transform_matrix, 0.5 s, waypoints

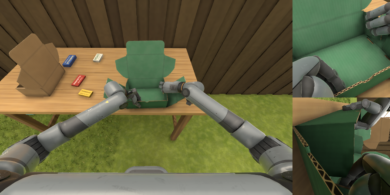R 629 -125 53, 74 11 -67, -7 99 8, 0, tips 17 41 122, 24 56 124, 6 57 123, -14 60 120. L 500 43 41, -31 -44 -84, -95 7 31, 0, tips 16 -41 122, 24 -55 122, 6 -57 123, -13 -57 120. Base. Head 0 54. Camera 122 0 644, 59 0 -81, 0 -100 0
right matrix: -0.672 -0.072 0.737 0.629 0.011 0.994 0.107 -0.125 -0.741 0.080 -0.667 0.053; gripper: 0.000; thumb: 0.017 0.041 0.122; index: 0.024 0.056 0.124; middle: 0.006 0.057 0.123; ring: -0.014 0.060 0.120
left matrix: 0.071 -0.949 -0.307 0.500 -0.895 0.075 -0.440 0.043 0.441 0.306 -0.844 0.041; gripper: 0.000; thumb: 0.016 -0.041 0.122; index: 0.024 -0.055 0.122; middle: 0.006 -0.057 0.123; ring: -0.013 -0.057 0.120
base: 0.000 0.000 0.000
head: 0.002 0.947

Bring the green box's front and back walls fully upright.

right matrix: -0.598 -0.105 0.795 0.615 -0.027 0.993 0.111 -0.121 -0.801 0.045 -0.597 0.032; thumb: 0.018 0.048 0.119; index: 0.024 0.050 0.122; middle: 0.006 0.056 0.123; ring: -0.014 0.059 0.120
left matrix: 0.076 -0.944 -0.320 0.498 -0.896 0.076 -0.438 0.043 0.438 0.320 -0.840 0.035; thumb: 0.019 -0.066 0.109; index: 0.023 -0.040 0.116; middle: 0.006 -0.049 0.119; ring: -0.013 -0.056 0.120
head: -0.001 0.946
